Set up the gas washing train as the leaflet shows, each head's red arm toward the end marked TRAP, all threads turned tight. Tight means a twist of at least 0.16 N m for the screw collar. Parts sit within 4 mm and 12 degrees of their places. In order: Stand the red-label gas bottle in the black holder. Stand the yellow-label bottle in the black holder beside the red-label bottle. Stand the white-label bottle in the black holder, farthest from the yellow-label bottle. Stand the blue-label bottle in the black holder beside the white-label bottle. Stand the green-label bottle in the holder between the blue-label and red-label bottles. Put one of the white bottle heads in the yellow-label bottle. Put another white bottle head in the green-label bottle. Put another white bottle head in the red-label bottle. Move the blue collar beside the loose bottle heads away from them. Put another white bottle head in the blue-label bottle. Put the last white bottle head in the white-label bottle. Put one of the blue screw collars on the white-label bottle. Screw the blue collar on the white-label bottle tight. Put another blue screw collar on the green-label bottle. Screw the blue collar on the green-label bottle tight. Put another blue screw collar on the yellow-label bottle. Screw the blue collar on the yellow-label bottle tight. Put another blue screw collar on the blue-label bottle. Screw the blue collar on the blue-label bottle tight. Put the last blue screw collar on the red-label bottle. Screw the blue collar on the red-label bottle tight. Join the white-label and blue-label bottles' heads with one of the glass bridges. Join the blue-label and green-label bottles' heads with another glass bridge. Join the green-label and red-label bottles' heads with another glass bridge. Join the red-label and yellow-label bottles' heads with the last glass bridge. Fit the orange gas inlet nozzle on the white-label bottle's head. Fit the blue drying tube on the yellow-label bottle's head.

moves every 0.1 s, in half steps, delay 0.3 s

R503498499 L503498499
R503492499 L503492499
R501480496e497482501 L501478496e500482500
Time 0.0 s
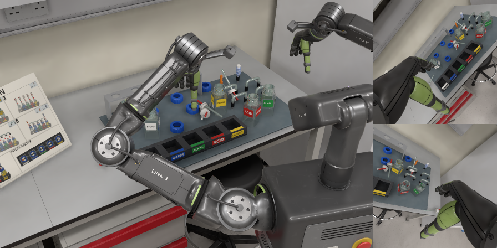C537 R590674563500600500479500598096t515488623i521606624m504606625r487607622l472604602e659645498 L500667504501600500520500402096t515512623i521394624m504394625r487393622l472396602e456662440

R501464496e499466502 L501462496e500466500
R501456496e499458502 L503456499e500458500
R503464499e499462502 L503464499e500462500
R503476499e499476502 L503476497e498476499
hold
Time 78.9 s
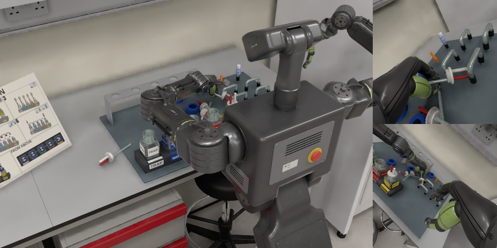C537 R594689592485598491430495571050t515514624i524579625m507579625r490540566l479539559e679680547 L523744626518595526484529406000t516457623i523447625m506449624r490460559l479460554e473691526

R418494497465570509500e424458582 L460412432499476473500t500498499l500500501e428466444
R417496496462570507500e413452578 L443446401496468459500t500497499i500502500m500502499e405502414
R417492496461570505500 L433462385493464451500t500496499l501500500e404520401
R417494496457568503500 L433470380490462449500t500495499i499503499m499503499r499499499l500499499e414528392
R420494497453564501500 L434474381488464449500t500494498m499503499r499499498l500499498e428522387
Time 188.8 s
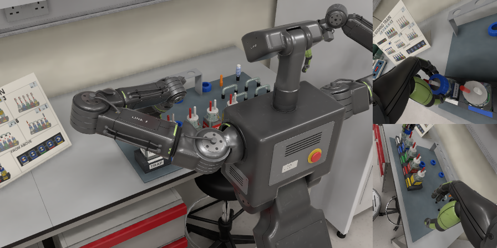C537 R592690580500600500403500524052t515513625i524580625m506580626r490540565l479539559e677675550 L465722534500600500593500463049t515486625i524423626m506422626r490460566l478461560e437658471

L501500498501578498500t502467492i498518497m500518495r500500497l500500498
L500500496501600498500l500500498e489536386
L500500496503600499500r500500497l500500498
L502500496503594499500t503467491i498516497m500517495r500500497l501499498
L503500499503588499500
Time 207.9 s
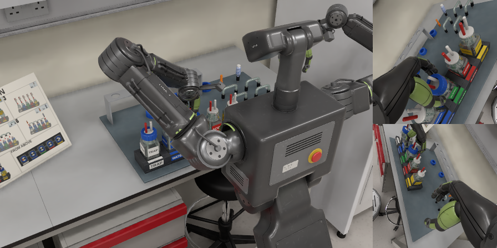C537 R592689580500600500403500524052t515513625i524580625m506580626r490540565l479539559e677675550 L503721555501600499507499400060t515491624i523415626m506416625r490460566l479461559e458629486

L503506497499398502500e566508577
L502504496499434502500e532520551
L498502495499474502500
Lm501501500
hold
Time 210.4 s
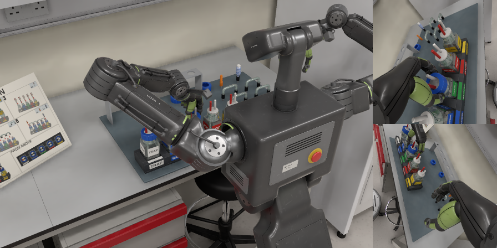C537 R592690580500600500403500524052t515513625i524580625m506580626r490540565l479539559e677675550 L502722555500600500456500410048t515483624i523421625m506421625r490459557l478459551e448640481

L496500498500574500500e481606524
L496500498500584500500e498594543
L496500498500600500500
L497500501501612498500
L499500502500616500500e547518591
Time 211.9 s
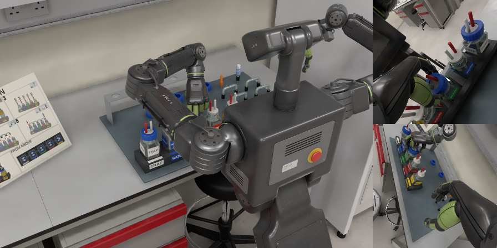C537 R592690580500600500403500524052t515513625i524580625m506580626r490540565l479539559e677675550 L502723556501600500502500600048t515484624i523422625m506421625r490458556l478458551e465667520

hold
L499498497
Lt500490499i500505500m500506499r500499500
Lt500497500i500501500m500502500r500499500
Lt500501500i500499500m500499500r500501500
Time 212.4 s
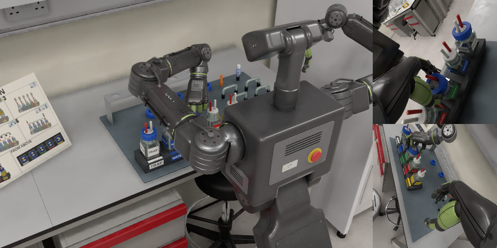C537 R592690580500600500403500524052t515513625i524580625m506580626r490540565l479539559e677675550 L502723556500600500512500599048t515484624i523422625m506421625r490458556l478458551e467666522

Lt500503500i500497500m500497500r500501500
Lt500506500i500495500m500495500
Li500495500m500495500r500501504l501502503
Li500497500m500497500l501502506
Li500499500m500500499r500499505l500501504
L499498497500488500500i500501500m500501500r500500505l500500502
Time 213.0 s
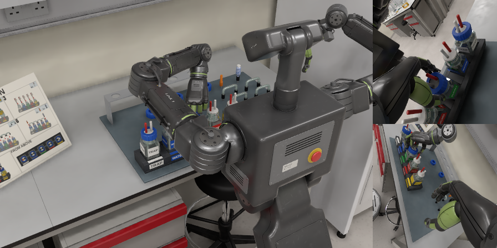C537 R592690580500600500403500524052t515513625i524580625m506580626r490540565l479539559e677675550 L502723556500600500512500599057t516489624i524417625m506416626r490459557l478459551e467666522

L500496496500448500500r500501505l500500502e487496490
L500492496502408501500
L497488497502388501500e449500458
L498490495501384498500l500500502e441496445
L498490495501384498500e436494432
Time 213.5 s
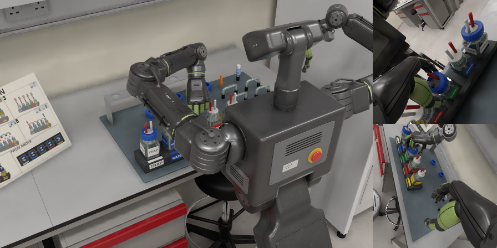C537 R592690580500600500403500524052t515513625i524580625m506580626r490540565l479539559e677675550 L502723556500600500485500599060t516491624i524416625m506416625r490460565l478461557e466665520

L500490496500386500500e438486422
L500492496500386500500l501500501e443480416
L500492496502386501500e451474413
L500494496503384499500e463462411
L500496496503388499500
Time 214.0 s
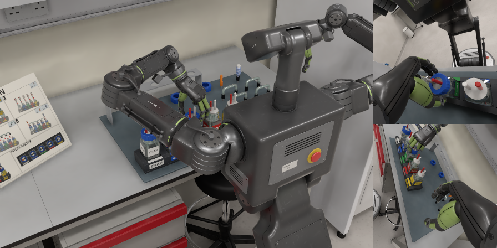C537 R592689580500600500403500524052t515513625i524580625m506580626r490540565l479539559e677675550 L502721556499600500406499535060t516491624i524416625m506416625r490460566l478461559e450664505

L500496496503404499500
L499496497503418499500e519422462
L499498497502428501500
L502498496500444500500
L502498496500460500500
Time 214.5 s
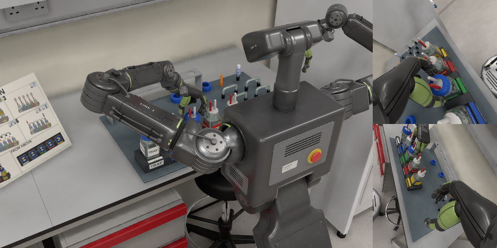C537 R592689580500600500403500524052t515513625i524580625m506580626r490540565l479539559e677675550 L502720556500600500420499440060t516491624i524416625m506416625r490460566l479461560e443652484

L499498497500468500500
L497498497500470500500e563436510
L498498495500470500500e550454507
L498498495500470500500e531474505
L500500496500470500500e505496502
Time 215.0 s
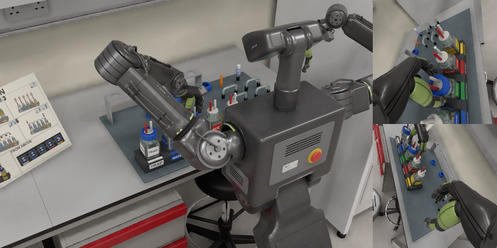C537 R592690580500600500403500524052t515513625i524580625m506580626r490540565l479539559e677675550 L502720556500600500453500412060t516491624i524416625m506416625r490460566l479461560e456630483

L502502496500456500500e470530504
L501502498502436501500e450558515
L497498501504422502500e475544533
L497500501502406501500t499500500
L500504500500394500500e566484577
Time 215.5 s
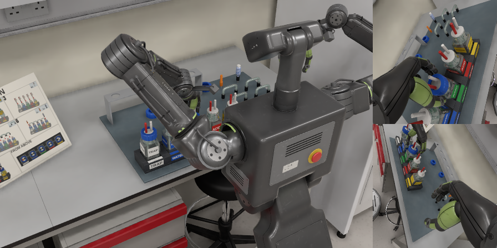C537 R592690580500600500403500524052t515513625i524580625m506580626r490540565l479539559e677675550 L502721556500600499487499401060t516491624i524416625m506416625r490460566l479461560e460626484

L501506498501388503500
L501506498501390503500e563516585
L502504496499424502500e528532560
L498502495497468501500
hold
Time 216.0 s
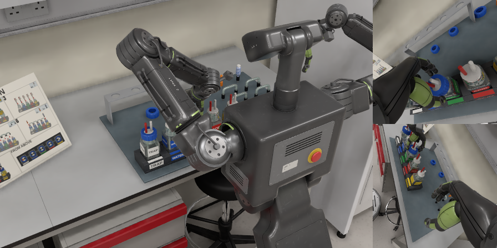C537 R592690580500600500403500524052t515513625i524580625m506580626r490540565l479539559e677675550 L502722556500600501572501430060t515491624i524416625m506416625r490460566l479461560e467630499

L498500495500500500500
hold
L502498496t500496500i500504500m500504500
Lt500488500i500512500m500512500
Lt500488500i500512500m500512500
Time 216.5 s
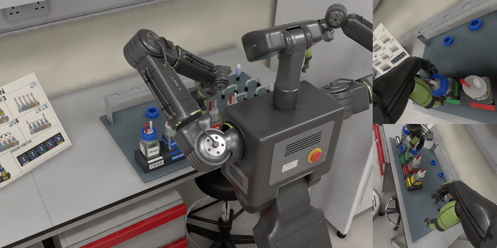C537 R591689580500600500403500524052t515513625i524580625m506580626r490540565l479539559e677675550 L502722556500600500586501449060t515491624i524416625m506416625r490460566l479461560e471634507

Lt500497500i500501500m500501500
Lt501485498i499504499m500505498r500499498l500500498
Lt502472494i498510498m500510496r500500497
L499500497500502500500t503469492i498514497m500514495r500500497l501500497
L498500499500538500500t503468492i498517497m499517495r500500497
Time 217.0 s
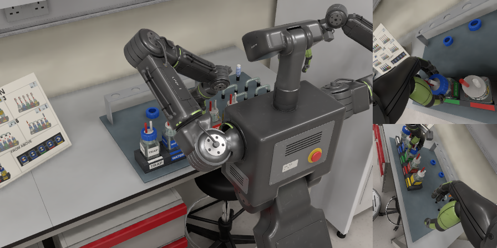C537 R592690580500600500403500524052t515513625i524580625m506580626r490540565l479539559e677675550 L502722556500600500586500449050t515487625i524422626m506422626r490460566l479461560e471633507

L499500497501584498500t502468492r500500497l501500498
L500500496499608497500i499517497r500500497l500500498e419518425
L500500496499612497500r500500497l500500498
L502500496501602498500e438524429
L501500498501588498500r500499497l500499498
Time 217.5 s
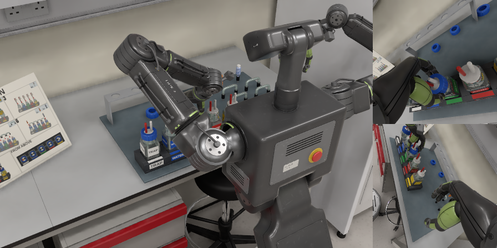C537 R592690580500600500403500524052t515513625i524580625m506580626r490540565l479539559e677675550 L502723556500600500559500419046t515484624i523423625m505422625r490460561l479460556e464635501

L502500496501580498500e486494459
L502500496501568498500
L501500498501558498500r500499499l500499498e490508487
L500500500501552498500e465548489
L501500498501552498500e451580492
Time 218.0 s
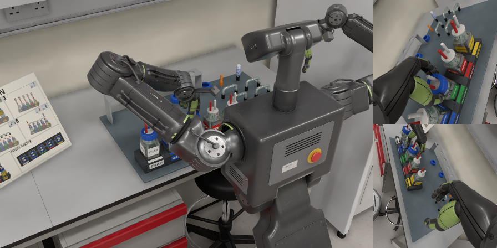C537 R592690580500600500403500524052t515513625i524580625m506580626r490540565l479539559e677675550 L502723556500600500476500403046t515484624i524423625m505422625r490459558l478459553e450638484

L501500498501558498500t502467491i498515497r499499499e451602498
L503500499501566498500e459614508
L503500499501572498500e472616518
L503500499500582500500e489608535
L501500498500598500500
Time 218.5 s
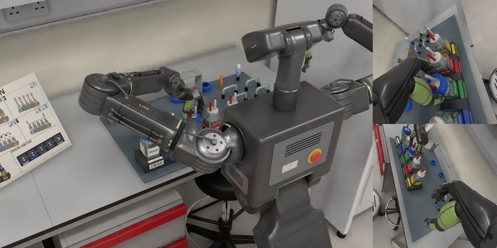C537 R591689580500600500403500524052t515513625i524580625m506580626r490540565l479539559e677675550 L502723556500600500431500428046t515484624i523424625m505423625r490458556l478459551e442652482

L503500497501610498500
L503500497499614497500e543528585
L504500495498616499500
L502500495498616499500t500467491m501515496r500499500e561498584
L502500495498616499500e567488580
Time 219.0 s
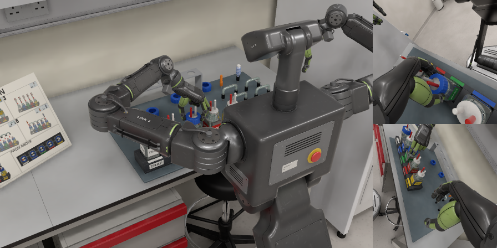C537 R591690580500600500403500524052t515513625i524580625m506580626r490540565l479539559e677675550 L502723556500600500400500507046t515484624i523424625m505423625r490458556l478459551e442675494

L502500495498616499500e568478569
L501500494497616501500e570454559
L501500494499616502500e567442547
L499500493497594501500e552456532
L501498494497550501500
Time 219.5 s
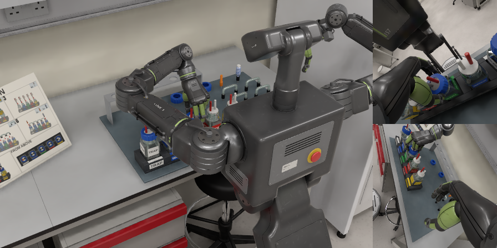C537 R592689581500600500403500524052t515513625i524580625m506580626r490540565l479539559e677675550 L502723555501600500458500591046t515485624i524424625m506423625r490457556l478459551e457674515

Lt492467491
L498498495
L498498495499504502500t488467491i500516497
R490504507500504500500t500489500i500511500m500511500 Lt495482497i500509499m501507498
R471518526500510500500t500486500i500514500m500514500 Lt500498500i500501500m500501500
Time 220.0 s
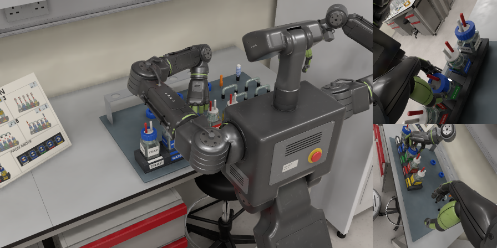C537 R592690580500600500403500524052t515513625i524580625m506580626r490540565l479539559e677675550 L503723555501600500509500600046t523485624i523423625m506425625r490457556l478459551e467665521

R448532549500516500500 L500482496t500502500i500498500m500498500
R431542566500520500500 L499450497t499503500i500496500m500496500e512464499
R424548573501522498500 L494426493499492502500t498507500i500492500m500492500r500501502l500501501e509442489
R423550575503524499500 L487424481499474502500t495505500i500494500l500501503e492446474
R421548574502526501500 L474438469500454500500t494502500i501497500r500502506e468464459
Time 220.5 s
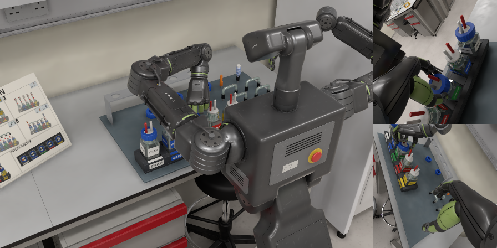C537 R584695588500600500406500533079t515500625i524593625m506593626r490540565l479539559e672679558 L503721555501600500511500599050t523487625i523421625m506423625r490457556l478459551e467664521

R421548574502526501500 L466460459502438501500t495499500m501499500r500501504l501501505e447480446
R421548574503524499500 L460478452500428500500t497499500e439490436
R420548576503524499500 L460482452500426500500t498499500r500500502l500500503e437498426
R422550577504524502500 L463482455500426500500r500500502l500500502
R424550578504524502500 L464482453500426500500r500500502
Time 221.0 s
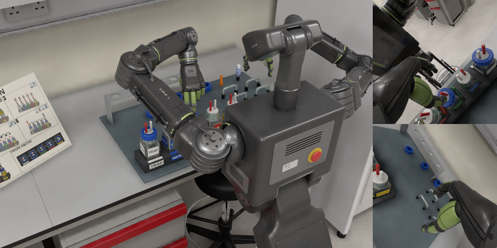C537 R563709610500600499415501553080t515499625i524594625m506594626r490540565l479539559e651692577 L497705548500600500472500596061t517491625i524415626m506416625r490459562l478460556e461652511

R424548578502526501500e413516525 L464482453500424500500r500500502l501500501
R425548576503526499500e408510520 L462482453500426500500r500500502l501500501
R424548578504524500500e403508516 L462482453500426500500
R422548577504524502500 L464484453500426500500r500501501
R425546576504524502500 L465484456500428500500e481512391
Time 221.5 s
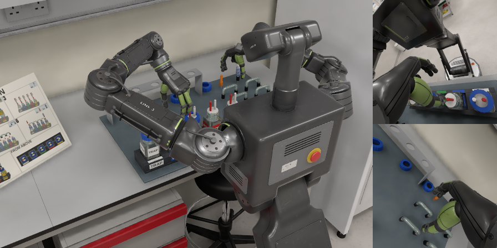C537 R541724631500600498430501571080t515499625i524594625m506594626r490540565l479539559e628699586 L486701536500600500416500554060t515491625i524415626m507416625r490459565l479460558e444652487

R432542570504522502500 L466482459500432500500
R441542564502520501500 L469484460499436502500
R463550545502514501500 L469484460499434502500
R482558525504508500500 L467482457500428500500
R498538510 L467480455500426500500
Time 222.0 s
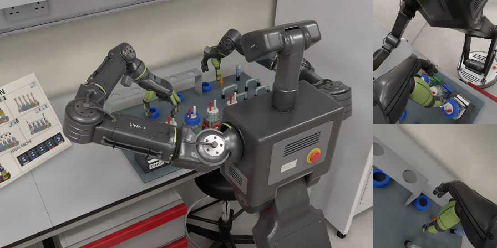C537 R521737651500600498446501584080t515499625i524594625m506594626r490540565l479539559e600700588 L476697525500600500400500490060t515491625i524415626m507416625r490460566l479460559e437655457

L467480455499426502500
L467480457499426502500
L466482459499426502500
R502500501 L469482462499430502500
L474484465499440502500
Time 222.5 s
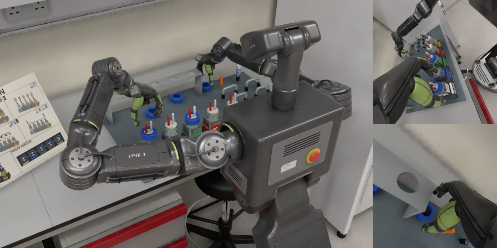C537 R517747655501600500451500587080t515499625i524594625m506594626r490540565l479539559e588701586 L466693513500600500429500429060t515491625i524415626m507416625r490460566l479460559e438668431

L486490478500464500500
hold
hold
L504498500499500502500
hold
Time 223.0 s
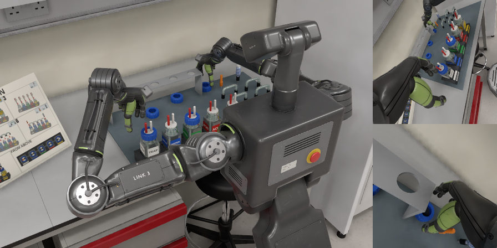C537 R516747656501600500451500587080t515499625i524594625m506594626r490540565l479539559e588701586 L459690504501600501472501404060t515491625i524415626m507416625r490460566l479460559e443681419

hold
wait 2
R504498500 L504496500
L506496501
hold
L504498500
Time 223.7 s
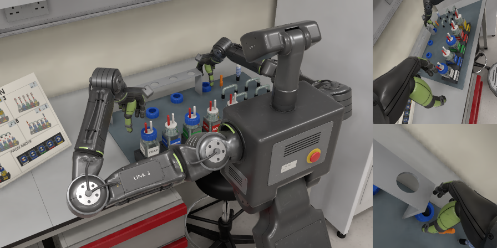C537 R517747656501600500451500587080t515499625i524594625m506594626r490540565l479539559e588701586 L459690504500600500472500404060t515491625i524415626m507416625r490460566l479460559e443681419

R503496497
hold
R503506497t500503500i500494500m500495500
R501522492499500502500
R500532489t500503500i500494500m500495500
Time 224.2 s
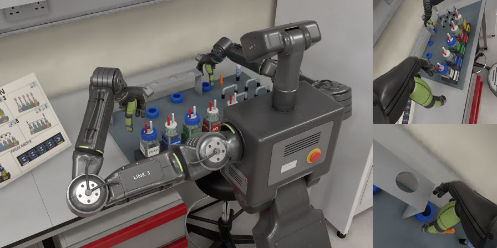C537 R517747656501600500451500587080t515499625i524594625m506594626r490540565l479539559e588701586 L460690505500600500472500404060t515491625i524415626m507416625r490460566l479460559e443681420

R501534494t500503500i500494500m500495500
R502528496t500503500i500494500m500495500
Ri500495500m500495500
R503500499t500503500i500495500m500495500
Ri500495500m500495500
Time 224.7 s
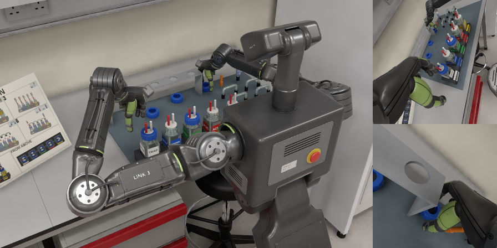C537 R516754654500600500451500587068t515503625i524585625m506587626r490540565l479539559e588705585 L460690505500600500472500404060t515491625i524415626m507416625r490460566l479460559e443681420

Rt500503500i500495500m500495500
Rt500503500i500495500m500495500
Rt500503500i500495500m500495500
Rt500504500i500495500m500494500
Ri500495500m500494500
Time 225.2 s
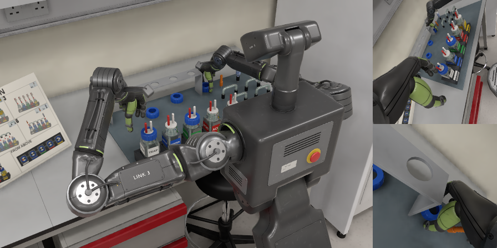C537 R516755654500600500451500587056t515507625i524577625m506579626r490540565l479539559e588705584 L460690505500600500472500404060t515491625i524415626m507416625r490460566l479460559e443681420

Rt500499500i500501500m500494500
Rt500503500i499499500m500499499
Rt500510499i499496499m500498498r500500499l500500499
R503480499t500517499i499493499m500495498r500500497l501500497
R503448497
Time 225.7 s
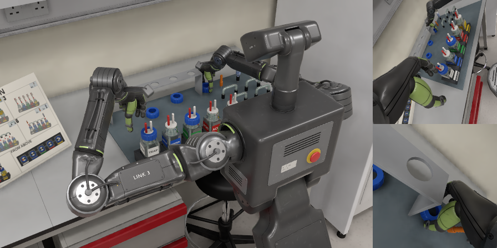C537 R516755654500600500451500587051t515507625i524574625m506572626r490540565l479539559e588705584 L460690505500600500472500404060t515491625i524415626m507416625r490460566l479460559e443681420

R503412497t501516498i499491498m500491498r500500497
R503388499r500500497l501500498
R503376497l500500498e495436515
R503374497r500500497l500500498
R507378488500488500500l500500498
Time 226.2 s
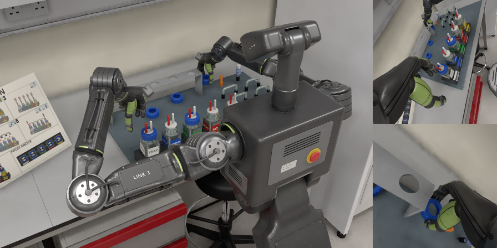C537 R516742654500600500451500587048t515510624i523573625m506573625r490540562l479539556e590702586 L460690505500600500472500404060t515491625i524415626m507416625r490460566l479460559e443681420

R511384470498466499500r500501497l500501498
R519404452498442499500
R524432432500420500500
R526462422500408500500r500501499l500501498
R526484417500402500500
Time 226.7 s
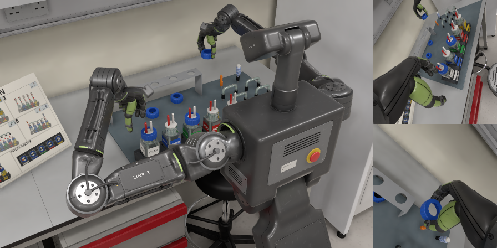C537 R517709650500600500436500577048t515510624i523572625m506572625r490541558l478540553e591687589 L459690505500600500472500404060t515491625i524415626m507416625r490460566l479460559e443680420

R525496415498400499500
R525500415498400499500t502516499r500501499l500501500e504504500
R526500415498400499500
R526500415498398499500
R525500415498400499500e475494498
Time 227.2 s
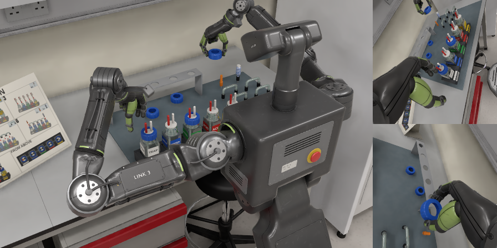C537 R524702629500600500400500500048t515510624i523572625m506572625r490542557l478541551e600687590 L460689505500600500472500404060t515491625i524415626m507416625r490460566l479460559e443680420

R524502417498400499500e483478499
R525502415498400499500e495458502
R526500415498400499500e496450500 Le500500500
R528502416499400497500e490446498
R526502415499400497500e489434495
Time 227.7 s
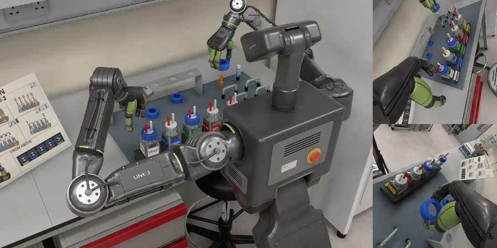C537 R530702606499600501441500419048t516509624i523572625m506572625r490542556l478542551e597686590 L460689505500600500472500404060t515491625i524415626m507416625r490460566l479460559e443680420

R524502417498404499500e486422492
R525500419496408498500e487420485
R522510435498426499500e484438486
R516530459498452499500t500517499i500492499m500493498r499501500e488472493
R509532480498474499500e493492497
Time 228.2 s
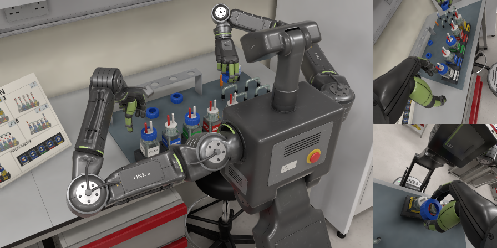C537 R536702584499600501530501404048t516509624i523572625m506572625r490542556l478542551e597669590 L460690505500600500472500404060t515491625i524415626m507416625r490460566l479460559e443681420

R505516493e495494498
Re498500499
hold
hold
R505510493
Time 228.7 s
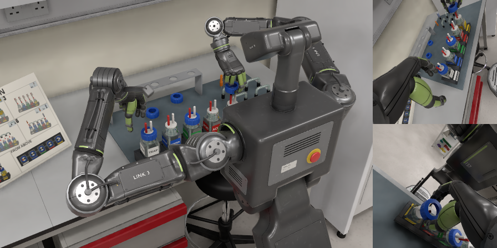C537 R539707576499600500559500419048t515510625i524572625m506572625r489543556l478542551e595660588 L460690505500600500472500404060t515491625i524415626m507416625r490460566l479460559e442680420

R509524491
R508534492
R505540498
R503546499e498518504
R503548499
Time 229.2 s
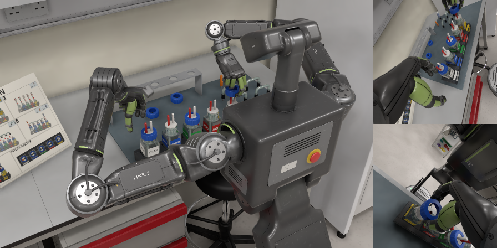C537 R540710575499600500558500419048t515510625i524572625m506572625r489543556l478542551e596662588 L460690505500600500472500404060t515491625i524415626m507416625r490460566l479460559e443680420

R503540499
R503528499500508500500
R503514499500548500500
R501506498500590500500e563502506
R499506497499610502500t502517498
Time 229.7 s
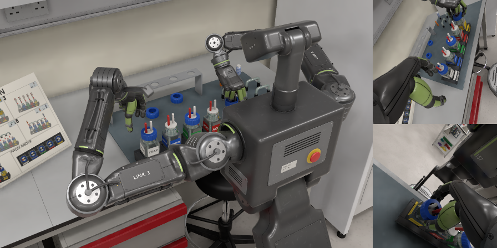C537 R539722575500600500558500418048t515510625i524572625m506572625r489543556l478542551e596667589 L460690505500600500472500404060t515491625i524415626m507416625r490460566l479460559e443680420

R498504499499614502500e592498499
R500504500499616502500
R500504500500616500500e594488485
R500504500500610500500t504517499i498493499
R502504501499606502500e572470475
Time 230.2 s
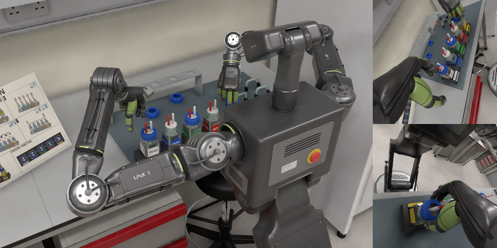C537 R538723575500600501475501403048t514509624i524572625m506572625r489543556l478542551e612668590 L460689505500600500472500404060t515491625i524415626m507416625r490460566l479460559e442680420

R502504501498592504500
R503504499499576502500e529454478
R503504499497570501500
R503504499498566499500e498442479
R503504497498564499500e495460487
